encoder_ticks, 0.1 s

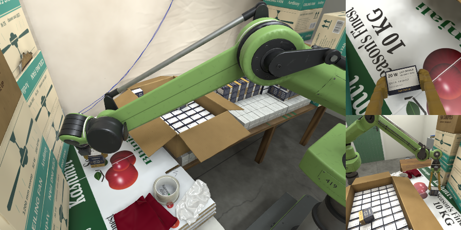R joints 39 66 122 -25 83 79, 734 -696 728, -18 -40 -90, -90 44 -1, 56. Torso joints 186. Camera 823 -48 1359, -47 -65 -59, -81 58 1
2491,2800,3440,1765,2995,2948,56,186

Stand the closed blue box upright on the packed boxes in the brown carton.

2491,2795,3437,1766,2994,2948,52,186
